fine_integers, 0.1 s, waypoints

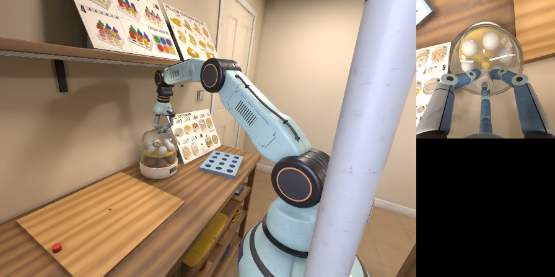R 650 -209 238, 13 -2 -99, 73 68 8, 21, tips 0 -19 147, 15 8 146, -17 10 146. Base. Camera 11 479 540, 44 -83 -34, -87 -49 8
65020,-20906,23835,12128,27546,460,2107,0,-1892,14686,1504,848,14565,-1683,968,14648,0,0,0

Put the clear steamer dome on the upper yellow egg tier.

65634,-20936,23227,12358,28120,-56,711,-100,-92,13788,-130,-391,13566,220,-528,13449,-12,28,2
